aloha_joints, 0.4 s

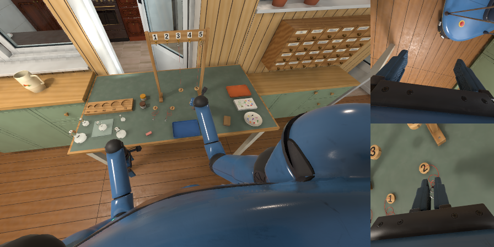R joints 4 13 98 -8 -72 -152, 645 -287 867, 62 -18 -77, -47 -87 -18, 13. L joints 0 -1 105 0 -114 92, 388 217 759, -17 0 -98, -98 -4 17, 94. Torso joints 639. Camera 96 -22 1552, 51 -17 -84, -32 -95 0
[0.005, -0.021, 1.832, 0.002, -1.986, 1.608, 1.00, 0.073, 0.230, 1.708, -0.141, -1.254, -2.659, 0.14, 0.639]

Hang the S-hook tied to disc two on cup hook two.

[0.005, -0.021, 1.832, 0.002, -1.985, 1.608, 1.00, 0.080, 0.418, 1.783, -0.115, -1.499, -1.959, 0.10, 0.639]
